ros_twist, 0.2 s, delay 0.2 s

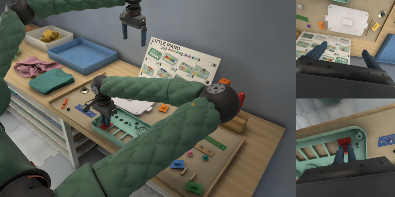R 537 111 35, 0 0 -100, -6 100 0, 13. L 816 197 331, 0 0 -100, 0 100 0, 110. Camera 33 -596 802, 60 54 -59, 67 -74 1

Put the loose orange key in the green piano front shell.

right_twist: {linear: {x: 0.000, y: 0.000, z: 0.000}, angular: {x: 0.00, y: 0.00, z: 0.00}}
right_gripper: {position: 0.028}
left_twist: {linear: {x: 0.000, y: 0.000, z: 0.000}, angular: {x: 0.00, y: 0.00, z: 0.00}}
left_gripper: {position: 0.110}
